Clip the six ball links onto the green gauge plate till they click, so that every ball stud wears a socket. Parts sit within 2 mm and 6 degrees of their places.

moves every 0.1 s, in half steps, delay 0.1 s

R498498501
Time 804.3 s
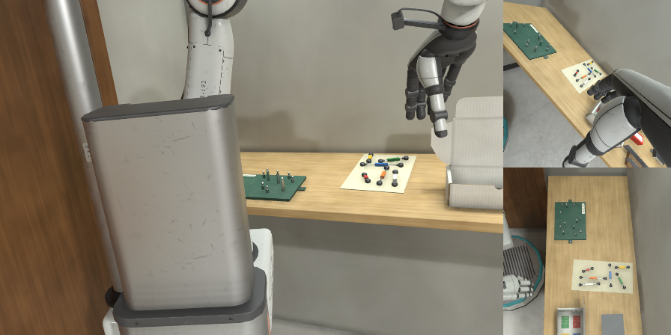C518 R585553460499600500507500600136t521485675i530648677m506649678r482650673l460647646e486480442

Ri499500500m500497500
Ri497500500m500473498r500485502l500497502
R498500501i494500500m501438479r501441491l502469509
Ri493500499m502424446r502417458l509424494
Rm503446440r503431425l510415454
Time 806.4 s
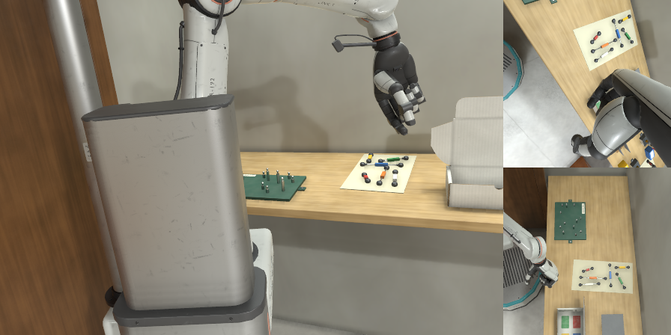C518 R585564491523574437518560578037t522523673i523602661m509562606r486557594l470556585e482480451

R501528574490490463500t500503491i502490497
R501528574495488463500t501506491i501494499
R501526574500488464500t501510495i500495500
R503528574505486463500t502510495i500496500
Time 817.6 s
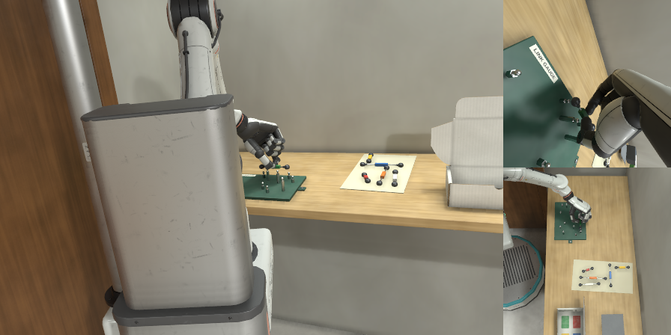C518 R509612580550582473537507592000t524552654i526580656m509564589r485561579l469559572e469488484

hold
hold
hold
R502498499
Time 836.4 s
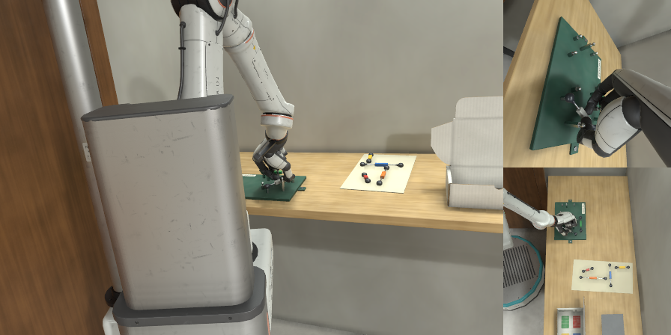C518 R512617561540589523438507578000t525552655i527579657m509564589r486561579l469560572e478480460

R500496500t502514493i502486492
R500498500t500501500i500500499
R502496499t500499500i500501500
R501492497t500498500i500502500
R502480499t500498500i500502500
R503468501t500497500i500503500
R509462503501500502500t500496500i499505500m500499506r500498505l501498504
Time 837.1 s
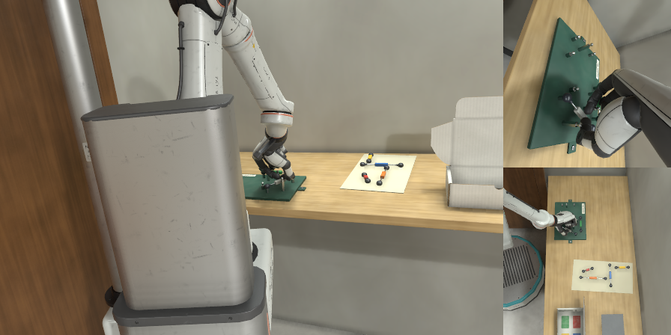C518 R512615561540589524438507579001t525550655i527581657m509564589r486561579l469560572e477480458

R520464508t499497500i498503500m500499508l500498504
R540474521505500504500m500500508r500498510l501497508
R559482535508498504500i499501500m500500508r500498507l500499505
R580494546512496504500t500499500i500502500m500499507r500500505l500500504
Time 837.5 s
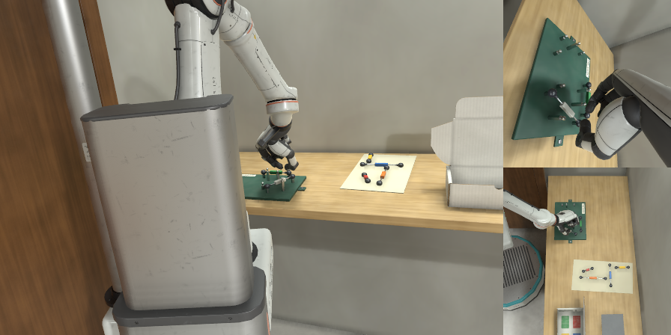C518 R517608564539589526438504579006t525547655i525586657m509563597r486559586l469557577e477480456

R594500553517494503500m500498505r500500503l500500502
R600508554515490505500m500500503r500500503l501500502
R602510557512488504500m500500502l501500502
R602512557511486505500r500499502l501500502
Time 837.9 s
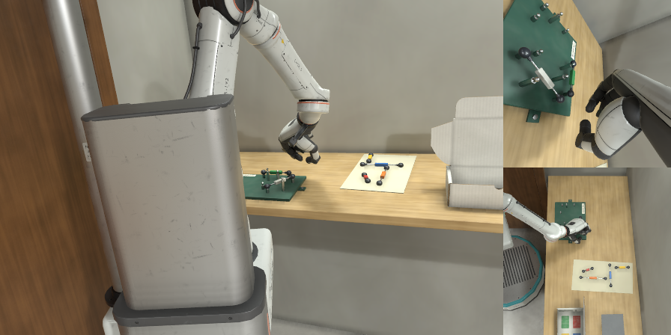C518 R536607576534587536434495575007t524546655i525588657m509562604r486558592l469557582e490485469

R599514557509484503500l500499502
R598516555510482501500
R598516555511482498500l500499501
R596516555511480495500
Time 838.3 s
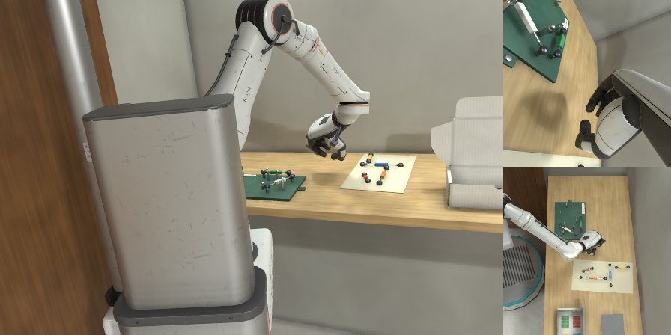C518 R558611589526586545425488566007t524546655i525588657m509562605r486557594l469556584e509498482

R592516552512478492500l501500500
R584514548512480490500
R576512543511482488500
R568510542510482486500
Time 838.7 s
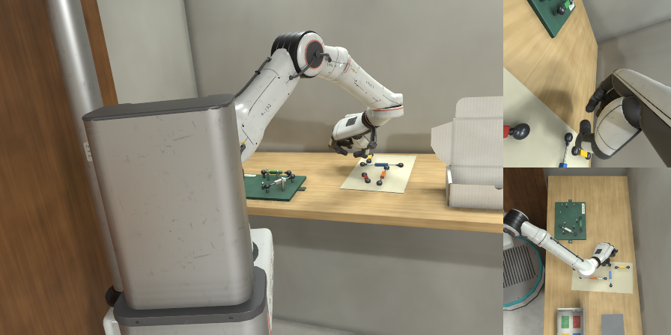C518 R578615601520581555415487551007t524546655i525588657m509562605r486557594l470555585e525518492

R560512537511484483500
R556512535511486483500
R543508525509490485500
R523506513505494489500
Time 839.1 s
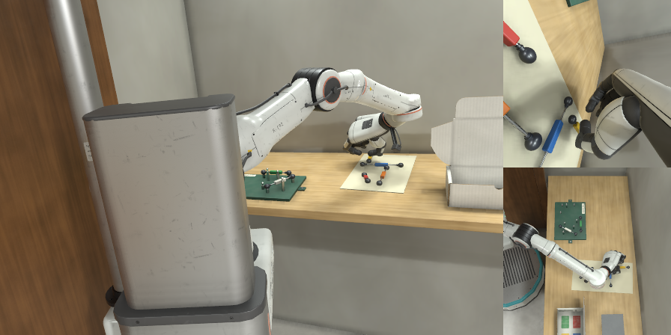C518 R592618610520575562408493539007t524546655i525588657m509562605r486557594l470555585e535540498

R509498506
hold
R498496501503502498500
hold
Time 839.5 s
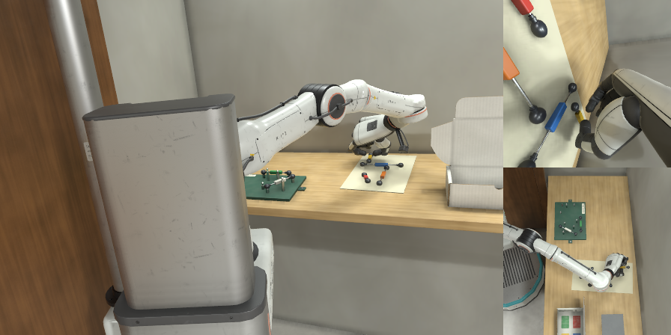C518 R596620612522573564407496536007t524546655i525588657m509562605r486557594l470555585e536546499

hold
hold
R498498497
hold
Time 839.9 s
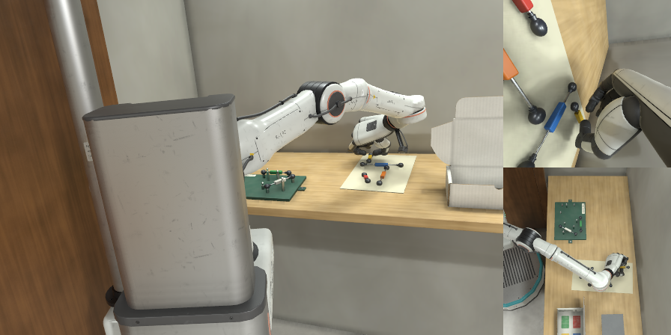C518 R596619612523572565407496536007t524546655i525588657m509562605r486557594l470555585e536545499

R496500498
R496504498
R497506499
R499508498
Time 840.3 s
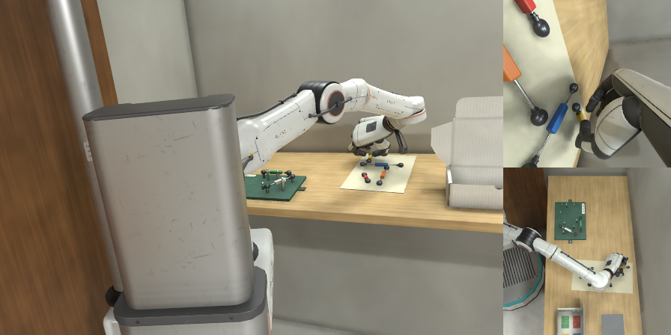C518 R596620612523572565407497536007t524546655i525588657m509562605r486557594l470555585e536545499

R497508499
R496508498
R498506497
R499506498
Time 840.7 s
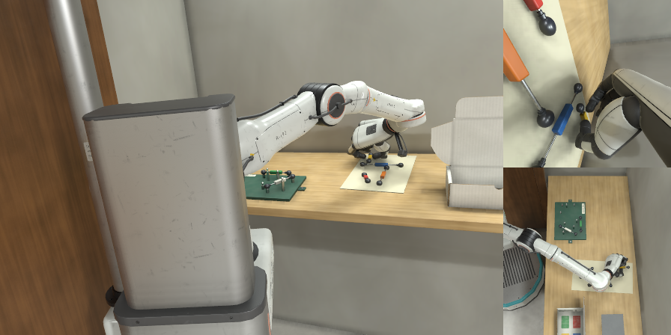C518 R596623612523572565407496536007t524546655i525588657m509562605r486557594l470555585e536546499

R499506498
R497496499t500504500i500495499
hold
Rt500504500i500495500
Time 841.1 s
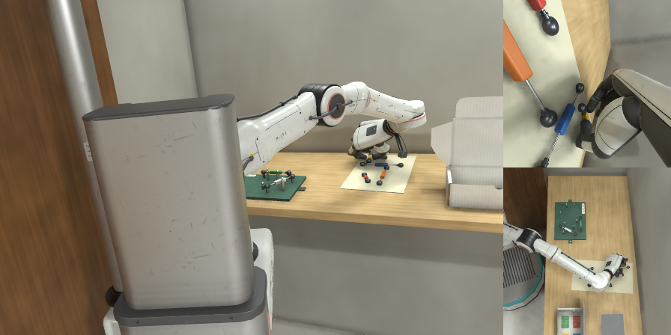C518 R596623612523572565407497536006t524547655i525587657m509562605r486557594l470555585e536546499

R498498497t500503500i500495500
Ri500495500
Rt500503500i500499500
Rt501502498i501497498m499500499r500500499
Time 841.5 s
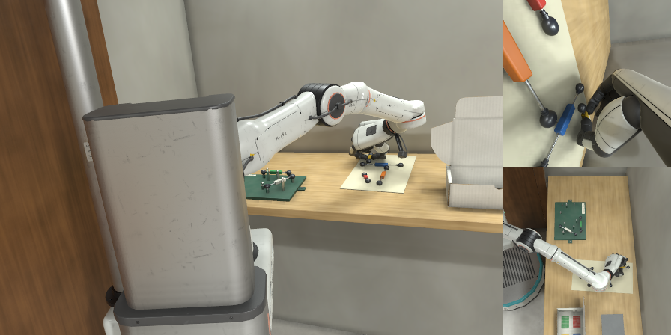C518 R596623612523572565407497536000t524551655i526581657m509562605r486557594l470555585e536546499

R499496498t501507496i501492495m500500496r500500496l500500497
Rt502511494i503487493m500499495l501500496
R497494499m500500495r500500496l501501496
R497496499t501512494i502488494m500500495r500500496l501501496
Rm500500496r500500496
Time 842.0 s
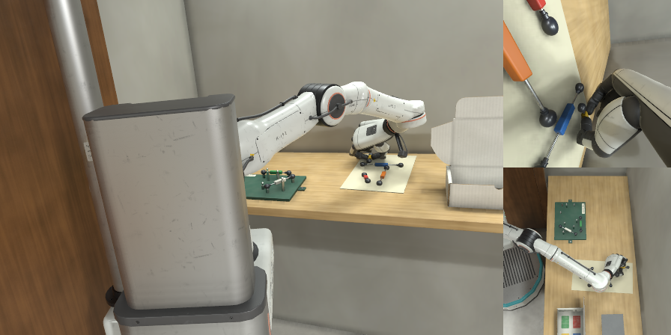C518 R596623612523572565407497536000t525552654i527580656m509561600r486557590l470556581e536546499

Rm500500496r500501496l500501497
Rm500500496r499501496l500501497
Rm500500496r499501496l500501497
R496496498m500500496r499501496l500501497
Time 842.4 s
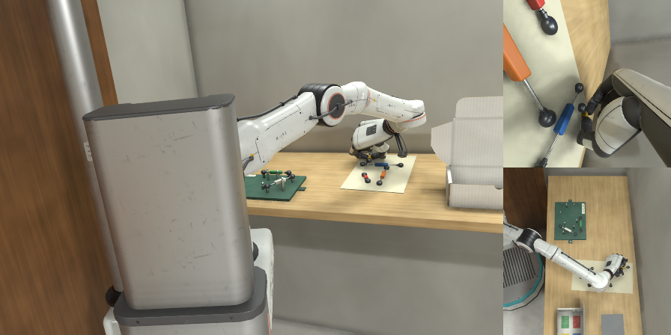C518 R596623612523572565407497536000t524552654i526580656m509562595r486557585l470557576e536546499

R495494496
Rm500501497r500502498l500501498
hold
Rm500502498r500502499
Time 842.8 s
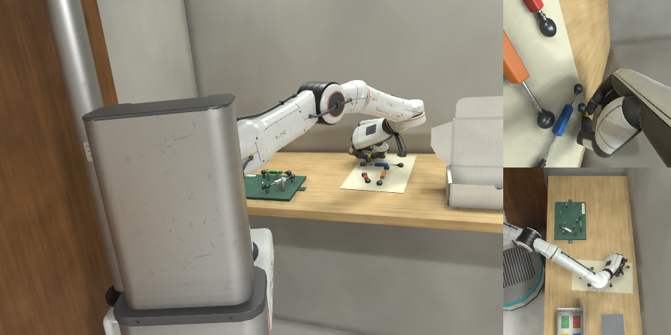C518 R595622612523572565407497536000t524552654i526580656m509562590r486558581l469559573e536545499

hold
R496494498498498501500r499502499
R492486496
R477478484498496501500
R454470470497494502500
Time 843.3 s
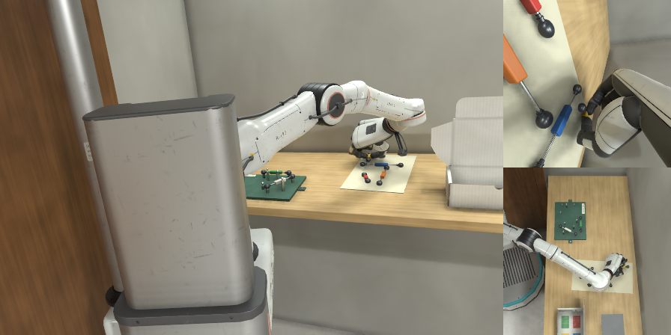C518 R595622612522573565407496536000t524552654i526580656m509564589r485561580l469559573e536545499

R432466458495490503500
R416468448494486502500
R406474440496484501500
R399476437497482502500
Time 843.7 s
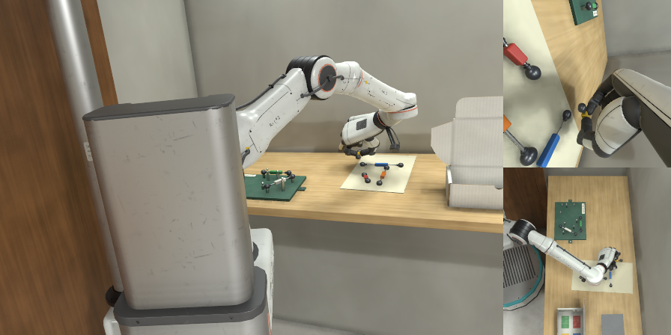C518 R581616604517575564404496529000t524552654i526580656m509564589r485561580l469559573e530526495

R398480435497482502500
R397482434497480502500
R395484435497480502500
R396486437499480503500
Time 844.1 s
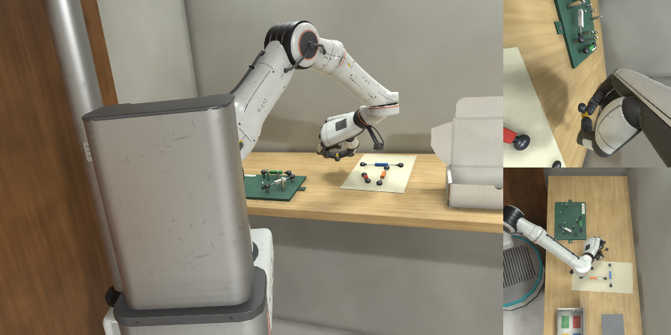C518 R562612592510575565402497519000t524552654i526580656m509564589r485561580l469559573e519508487

R395486435501480502500
R398488435501480502500
R397490434501480502500
R397492434501478502500
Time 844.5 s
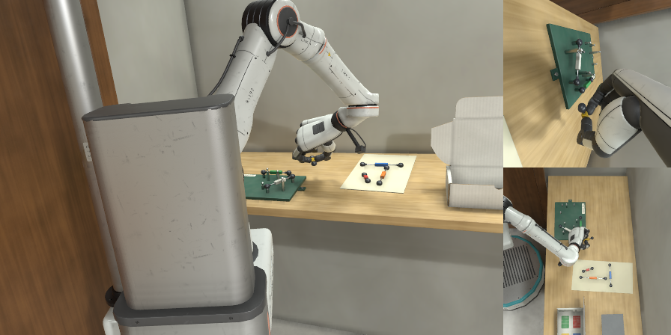C518 R536608576500574567400497504000t524552654i526580656m509564589r485561580l469559573e508496480

R402494438502478503500
R414498446502482503500
R435500459501486502500
R463502476501490502500
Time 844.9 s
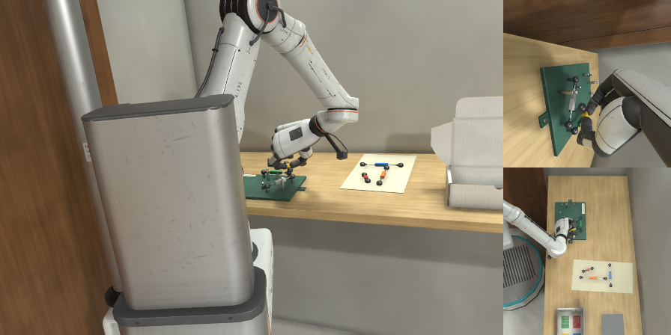C518 R515607563491573568401497490000t524552654i526580656m509564589r485561580l469559573e498489473

R486504490
R498502497
hold
hold
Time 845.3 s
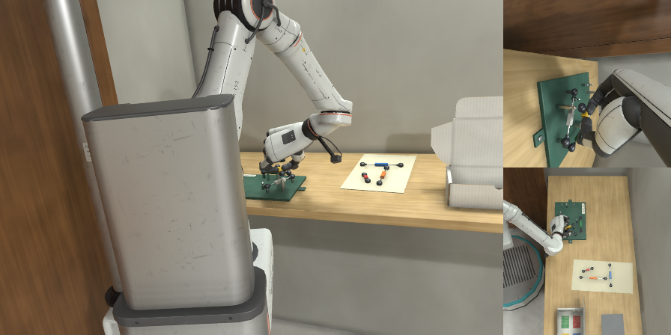C518 R510608560488572568401497486000t524552654i526580656m509564589r485561580l469559573e497488472

hold
hold
R500500500
hold
R500500500
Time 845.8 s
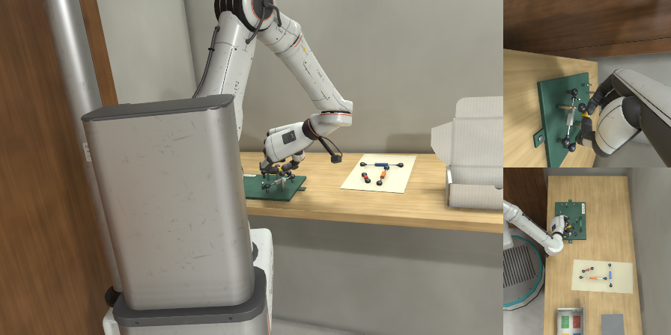C518 R510608560487572568401496486000t524552654i526580656m509564589r485561580l469559573e497488472

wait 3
R500500500
R498502501
R497506499
R499508498
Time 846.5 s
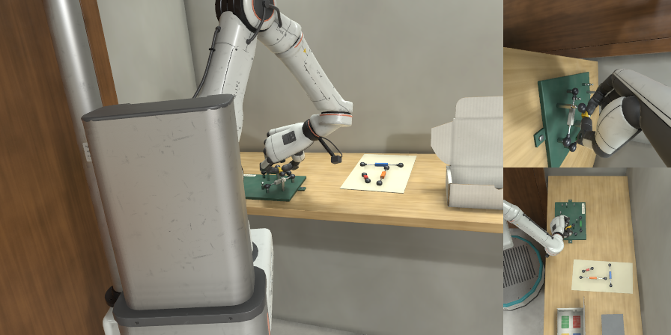C518 R510609561487572568401496486000t524552654i526580656m509564589r485561580l469559573e497488472

R501510497
R501510497
R499510498t502512495
R499496498
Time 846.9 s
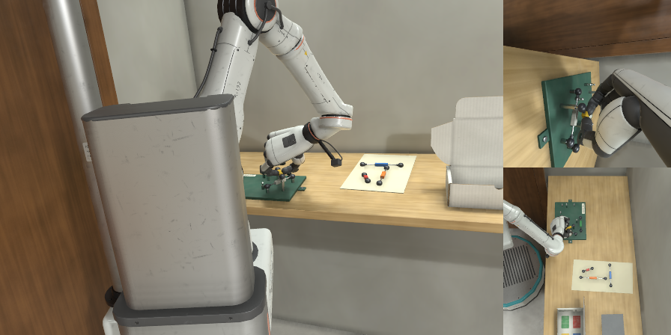C518 R510611560487572568401496486000t524552654i526580656m509564589r485561580l469559573e498489473

hold
hold
hold
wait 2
R499496498
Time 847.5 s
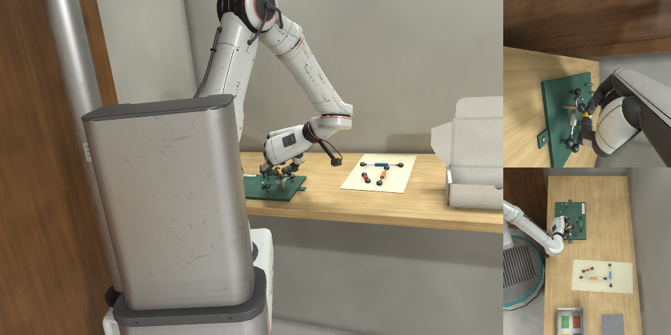C518 R510610560487572568401496486000t524552654i526580656m509564589r485561580l469559573e498489473

R499490498
R500486500
R500488500
R499492498
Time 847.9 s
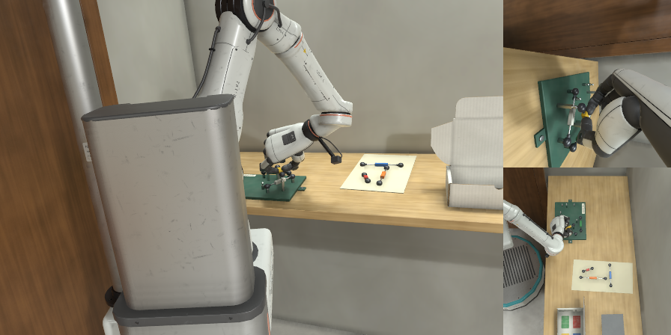C518 R510608560487572568401496486000t524552654i526580656m509564589r485561580l469559573e497488472

hold
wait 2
R500500500
R500502500497498499500
R500506500
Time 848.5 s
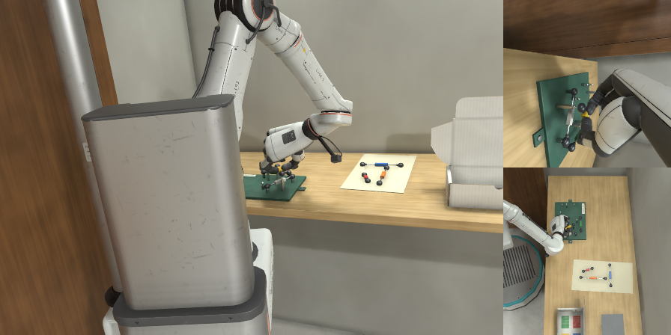C518 R510608560487572568401496486000t524552654i526580656m509564589r485561580l469559573e497488472

R499508498
R499510498
R499510498
R499510498
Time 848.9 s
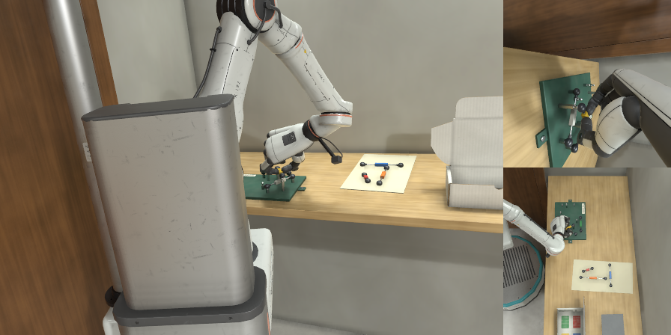C518 R510609560487573567401496485000t524552654i526580656m509564589r485561580l469559573e498489473

R499510498
R501508497
R499498498
hold
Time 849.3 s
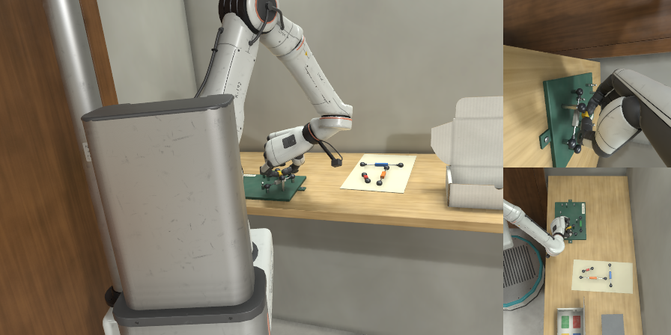C518 R510611560487573567401496485000t524552654i526580656m509564589r485561580l469559573e499489474

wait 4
Rt503514493i503486492m500500501
R502500499t505523488i505478487
R502502499t505526486i505476484
R501506497i506474484
R499512498t505526485i506474483
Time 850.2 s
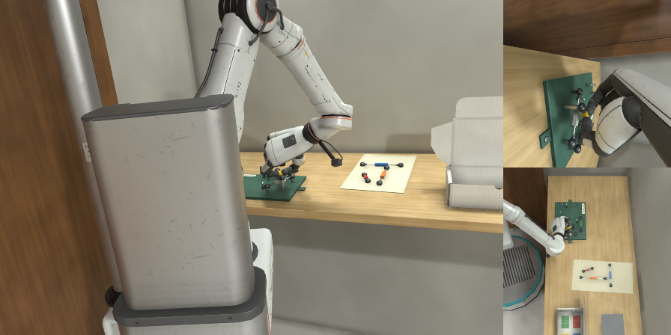C518 R510611561487573567401496485000t524553654i526580657m509564589r485561580l469559573e499489474

R499516498
R499520498
R499524498
R499528498
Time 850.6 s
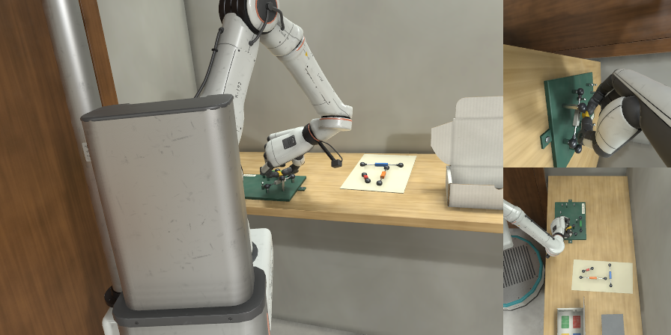C518 R510612561487573567401496485000t523553654i526580657m509564589r485561580l469559573e499489474

R500500500500500500500
hold
hold
R500500500
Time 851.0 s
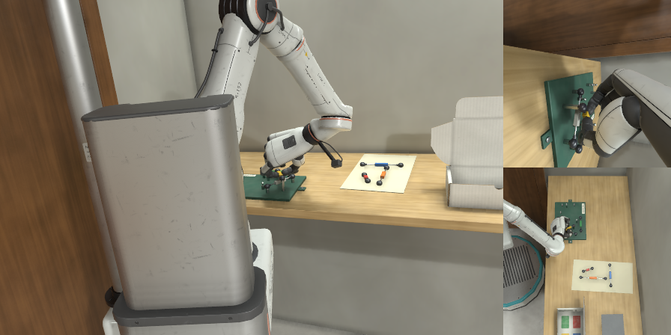C518 R510612560487573567401496485000t523553654i526580657m509564589r485561580l469559573e499489474

hold
hold
R499496498
R499494498
hold
hold
Rt505526485
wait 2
Rt502514493i503486492
R502498499t500499500i500499500
R501496497i500501500
R502492499t500498500i500502500
R503488501t500498500i500502500
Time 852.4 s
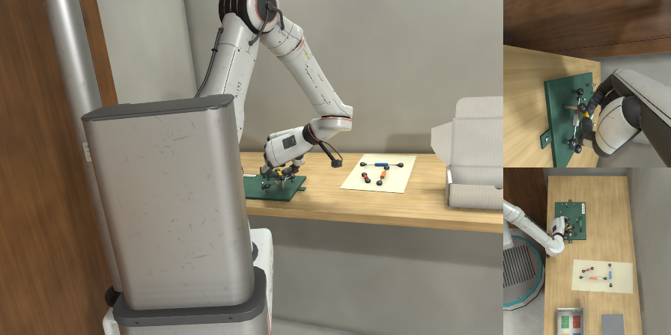C518 R510612560487573567401496485000t523551654i526581658m509564589r485561580l469559573e499489474

R507482500498502501500t500497500i500502499
R521480498498506501500t500497500i499503499
R536478500500510500500i499504499m500499504r500499502l500499502
R563482502502516496500m500499507r500500504l500500504
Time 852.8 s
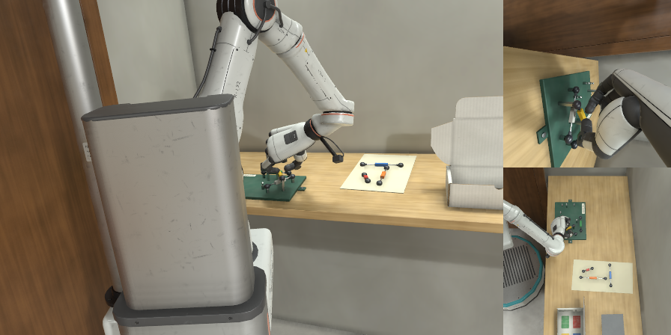C518 R512608561489573567401496487004t523549654i525585657m509564589r485561580l469559573e498488472

R586486503504522495500t501499500i500501500m500498510r500499506l500499505
R600494506502524496500i500499500m500499510r500499504l502497507
R607502506501526497500m500500503r501495506l501497506
R607508506500526500500m500500503r500497506l501498504
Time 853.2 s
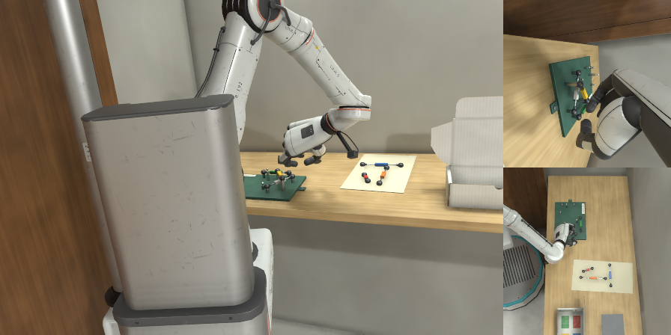C518 R530605562500572569400498502006t524547654i525587657m509561600r485560586l469557578e502489471

R604510506500524500500m500500503r500499506l501500503
R605512507500524500500r500500503l501500502
R607516506500524500500m499501503r500501502l501500502
R607520506500522500500
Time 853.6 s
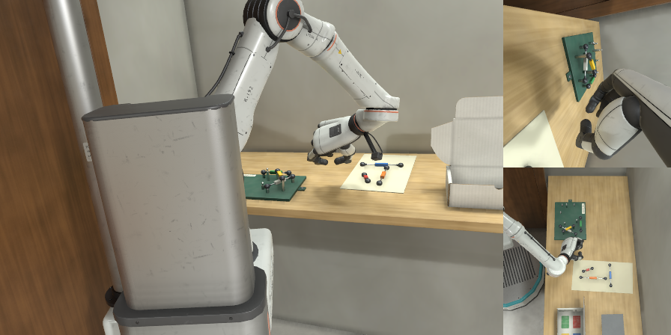C518 R555608563512572568402497520005t524547654i525586657m509561604r486557592l470556584e512495472

R604520506500520500500
R603524507500520500500
R600528506500520500500
R583528506502518499500
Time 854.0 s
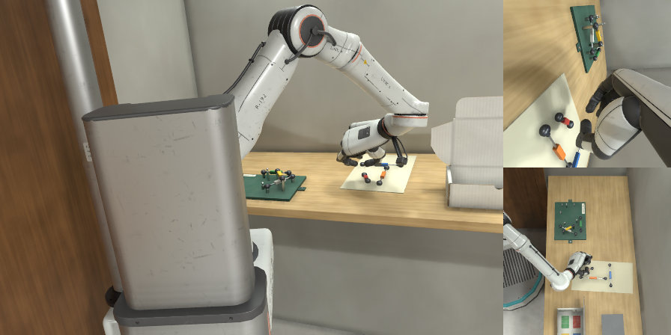C518 R579613565520573565406495534006t524547654i525586657m509562605r486557593l470555585e524504474

R560524504502512496500
R530516502502508496500
R510510501501504497500
hold
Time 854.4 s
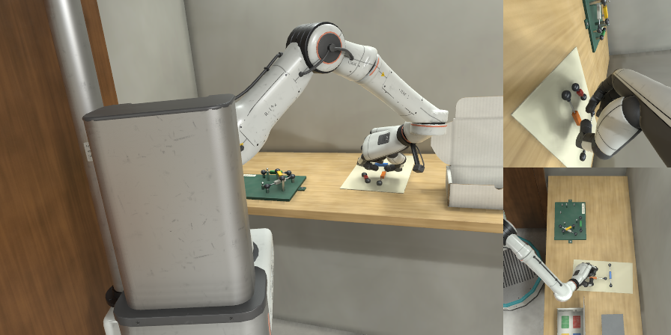C518 R593618566526573564410495542006t524547654i525586657m509562605r486557593l470555585e531512475

hold
hold
Ri501500500
hold
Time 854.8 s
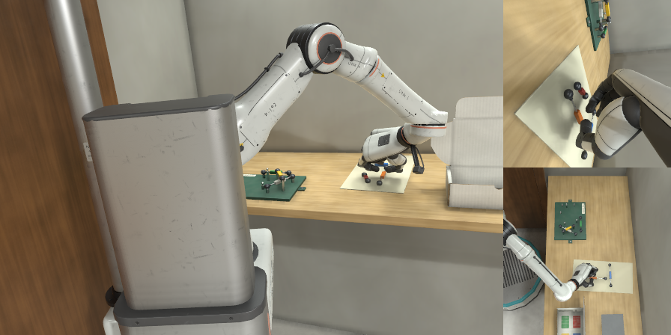C518 R594619566527573563410496543006t524547654i525586657m509562605r486557593l470555585e531512475

R496496501
hold
Ri499499500
hold
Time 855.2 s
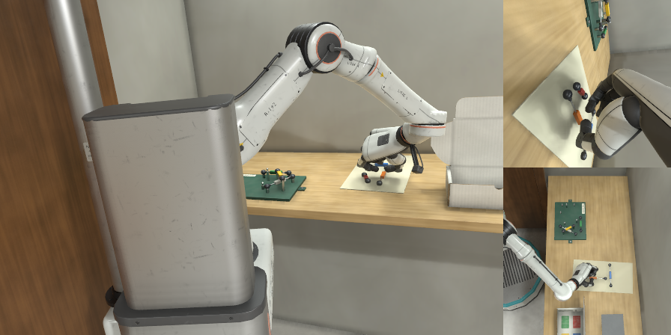C518 R593619566527573563410496543006t524547654i526586657m508562605r486557593l470555585e531512476

hold
R499500498
R499504496
R499506496
R498506497502500499500
R497508499
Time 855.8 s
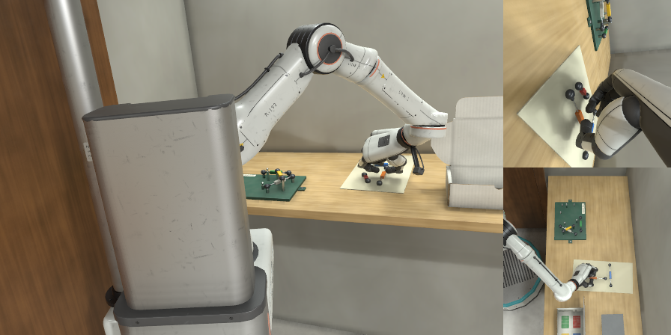C518 R594620565527573563410496543006t524547654i525586657m508562605r486557593l470555585e532512476

R497508499
R499508498
R498508497
R499508498
